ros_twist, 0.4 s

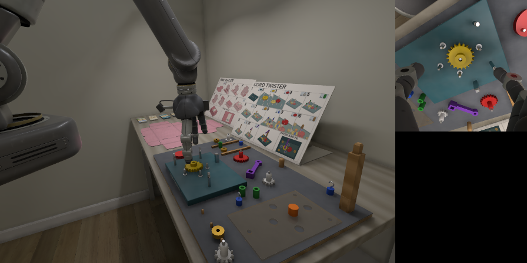R 446 -185 115, -1 -1 -100, 91 40 -1, 119, tips 0 -75 176, 30 125 157, 0 67 178, -30 124 157. Base. Camera -63 -547 374, 79 52 -32, 53 -85 -8

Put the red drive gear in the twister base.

twist: {linear: {x: 0.027, y: -0.018, z: 0.009}, angular: {x: 0.00, y: 0.00, z: -0.07}}
gripper: {position: 0.089}
thumb: {thumb_x: 0.000, thumb_y: 0.024, thumb_z: 0.001}
index: {index_x: 0.000, index_y: 0.000, index_z: 0.000}
middle: {middle_x: 0.000, middle_y: -0.037, middle_z: 0.000}
ring: {ring_x: 0.000, ring_y: 0.000, ring_z: 0.000}
cmd_vel: {linear: {x: 0.000, y: 0.000}, angular: {z: 0.000}}
